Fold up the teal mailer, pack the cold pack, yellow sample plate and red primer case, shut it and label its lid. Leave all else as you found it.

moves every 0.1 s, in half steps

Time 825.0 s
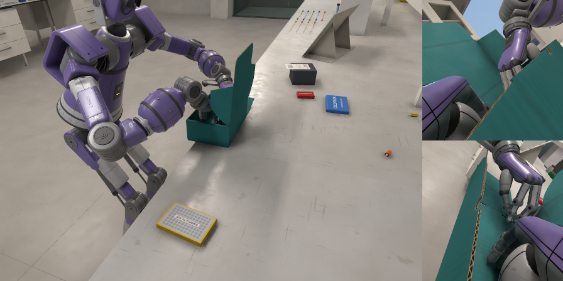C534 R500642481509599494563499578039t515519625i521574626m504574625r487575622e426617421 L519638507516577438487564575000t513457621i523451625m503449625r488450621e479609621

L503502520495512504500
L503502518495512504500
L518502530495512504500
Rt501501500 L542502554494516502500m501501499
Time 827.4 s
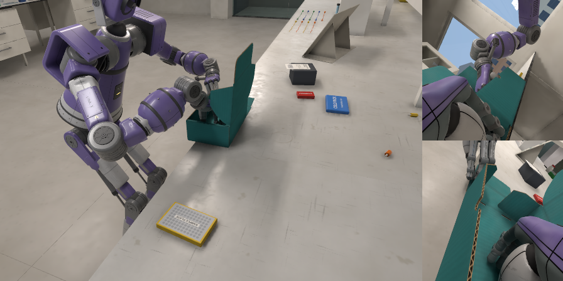C534 R500642481509599494563499578039t515520625i521574625m504574625r487575622e426616421 L503640534517573434517564575000t513458621i522450626m504450625r488450621e446620634

L547490465506518532500
L546490459510518532500
L541492456513518529500t500499501
Ri500504501 L531488452517522517500
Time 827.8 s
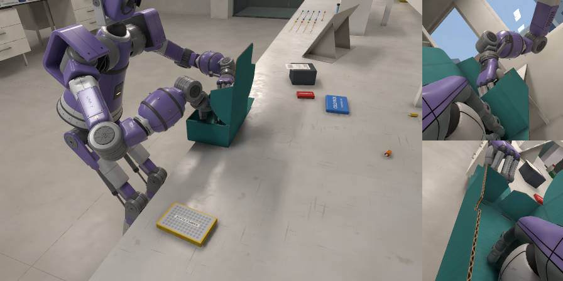C534 R500642481509599493563499578039t515519625i521574625m504574625r487575622e426616421 L510639526491579440514561578000t513458622i522450626m504451625r488449621e466621624

L515484445520526503500
L494484445524522501500
Rt501500500 L475486445527516504500
L458490456527510503500i500501500e536478476
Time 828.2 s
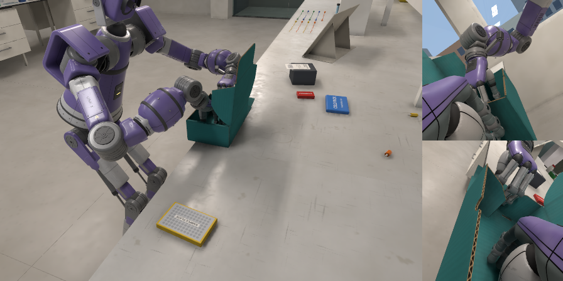C534 R500642481509599494563499578040t515519625i521574626m504574625r487575622e426616421 L507636515481588457525546585000t513457622i522451625m504450625r488449621e479619612

Ri501505501 L449494468521506498500
Rt501500500 L472498489507500495500
L503502507490494495500
L529506530477488496500
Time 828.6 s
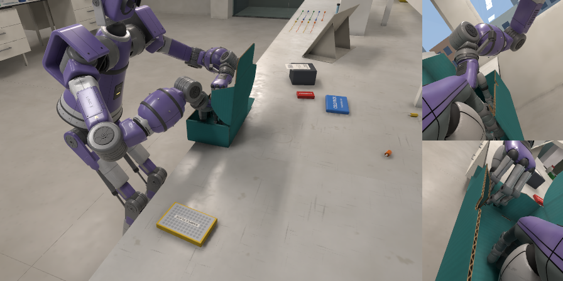C534 R500642481510599494563498578040t515519624i521574626m504574625r487575622e426616421 L503636514484589458525545586000t513457622i522451625m504450625r488449621e480617613

L541508546470484499500
L529508564470478501500
L509508574475474503500
L499506552486482503500
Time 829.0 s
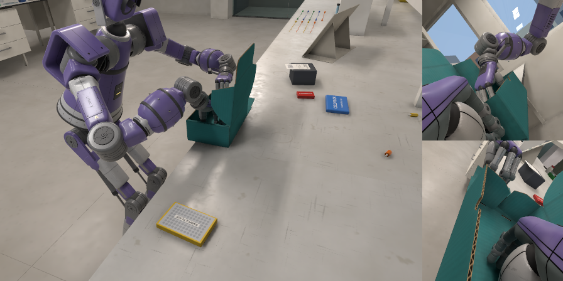C534 R500642481510599494563498578040t515519624i521574626m504574625r487575622e426616421 L507637527492579440511561579000t513457622i522451625m504450625r488449621e467618625

L499504520
L503502501
L504500499500500500500
hold
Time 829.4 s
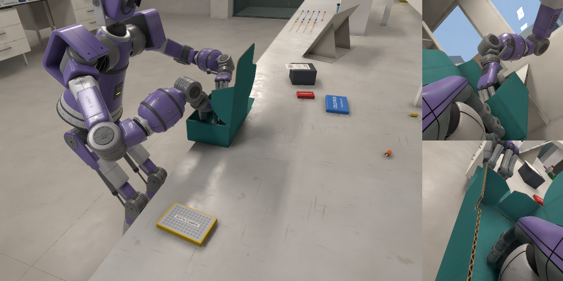C534 R500642481510599494563498578040t515519624i521574626m504574625r487575622e426616421 L507637528493579439510562578000t513457622i522451625m504450625r488449621e465617627

Ri501505500
L503502503
L506504538492498501500t500507501i500494502m500495501r499493502e479492519
Ri501505501 L510508582482498503500t499520502i502481503m499481502r499480502e456492532
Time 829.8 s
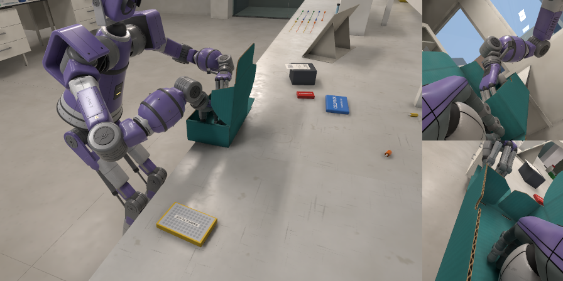C534 R500642481509599494563499578040t515520624i521575625m504574625r487575622e426616421 L508637534493576436509565576000t513460623i522449626m504447626r488446622e463616629

L513510606478498504500t500530501i501469502m499469502r500471500e447500529
Rt500500501 L516508608475498503500t500526500i500473500m500477500e449522511
L516508608475498503500t501515499i498482497m501485498e453540495
L513510606477500502500t501506500r500494500e464550479
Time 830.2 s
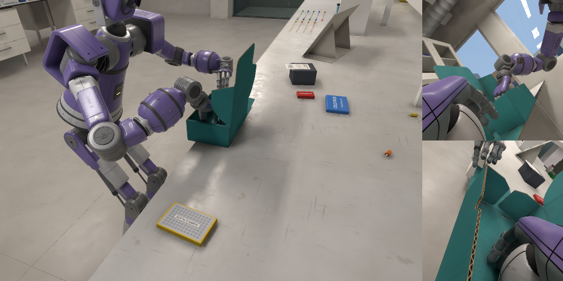C534 R500642481509599494563499578039t515520624i521575625m504574625r487575622e426617421 L511637556493563423507577563053t513488623i522420627m504420626r488420622e452620632

L513516606478500504500i499497499e478548472
Rt500499500 L512526598478500504500t501501501
Ri501504501 L512556564486500503500
L509588522
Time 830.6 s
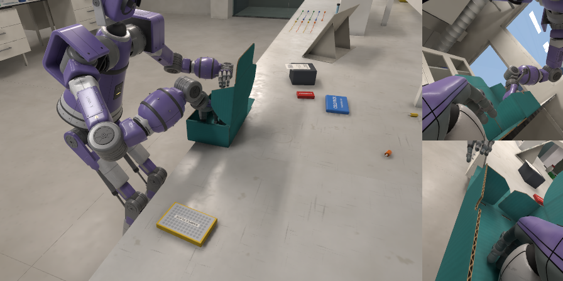C534 R500642481510599494563499578040t515519624i521574625m504574625r487575622e426616421 L513646573493553415505585552056t514489624i522418626m504418625r488417622e450628627

L503598492t501499500i499501499
L499584475
Ri500505501 L494536457e494516485
L490484446e481504507
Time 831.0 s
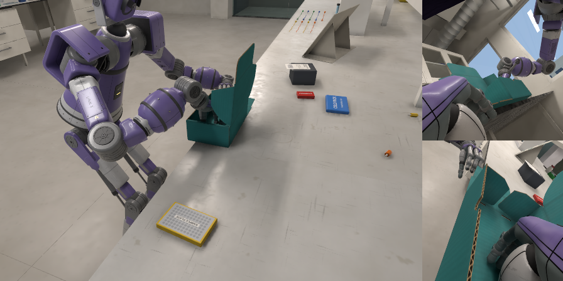C534 R500642481510599494563498578040t515519624i521574625m504574625r487575622e426617421 L512658567492553415505585552055t515488624i521419625m504418625r488417622e452634620

L494446457506504500500e486486520
L500428477510510498500e504472526
L501420485513514499500r500500499
L499422481511514500500
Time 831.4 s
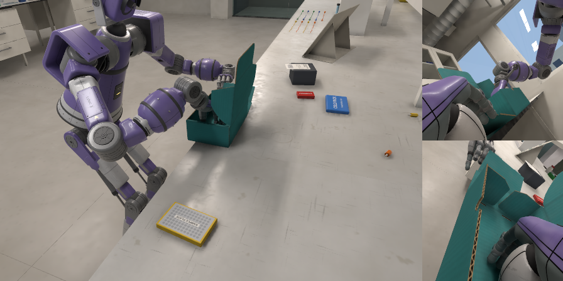C534 R500642481510599494563498578040t515519624i521574626m504574625r487575622e426617421 L510643561487559421510580558055t515488624i521419625m504419625r488418622e452629625

L499422475510514498500
Ri501506501 L499428468510514498500
Ri502506500 L509436456508514499500m499498500
L521450443503512501500e554488479
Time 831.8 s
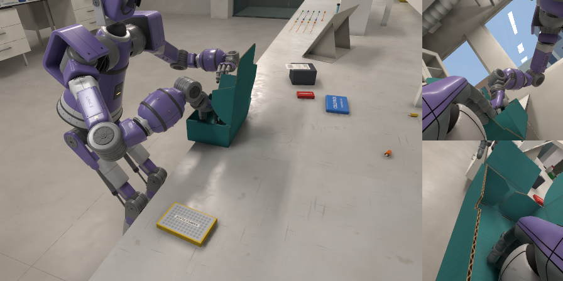C534 R500642481510599494563498578040t515520624i521575625m504574625r487575622e426617421 L510628554480565427518576562054t515488624i521419625m504419625r488418621e458624626

L529460435500512500500
L531464435500512500500m500498500
L531470430498510501500
Rt500499501i501504501 L530476428498506501500m500498500
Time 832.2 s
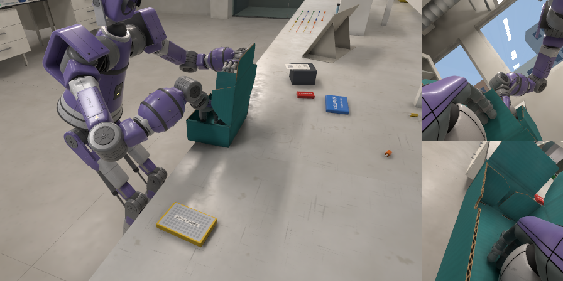C534 R500642481509599494563499577040t515520624i521575625m504574625r487575622e426617421 L516621539473564428523577560055t515488624i521419625m504418625r488418621e472623617

L521482426500504500500
L509488428
L501496452
L501500480
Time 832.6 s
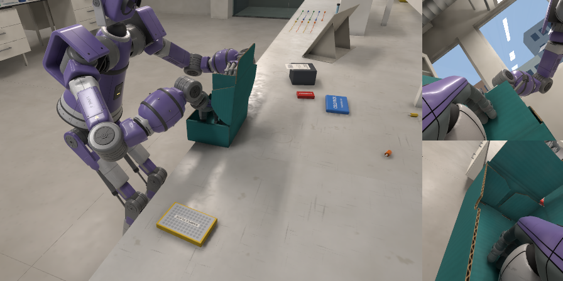C534 R500642481509599494563499577039t515520624i521575625m504574625r487575622e426617421 L517619527472565429524576560055t515488624i521419625m504417625r488418621e478625608

hold
Rt499499501 Li500499500
L501500497m500500501
L497496480511500496500m500501500
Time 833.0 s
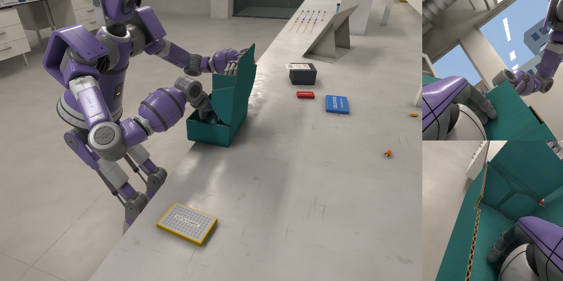C534 R500642481509599493563499577040t515520625i521575625m504574625r487575622e426616421 L517618527473565429524576561055t515488624i521418625m504417626r488418621e478625608

Ri500503501 L493492460524500491500e522472500
L492494456532500488500
Rt500498500 L492502467534498487500
L493506477534498487500i500498501
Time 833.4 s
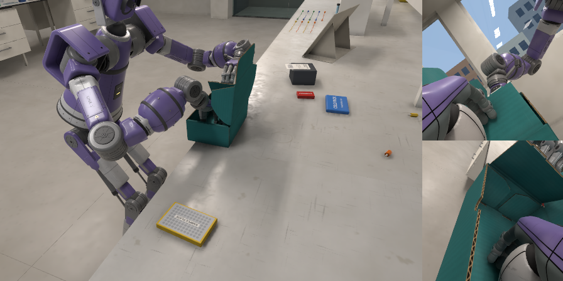C534 R500642481509599494563499578040t514519625i521574625m504574625r487575622e426616421 L515618520479582446530557576055t515488624i521419625m504418625r488418621e483619607

L498508484532500488500
L500508489532500488500
L500510494532500488500
Rt501499500 L499514492534500487500
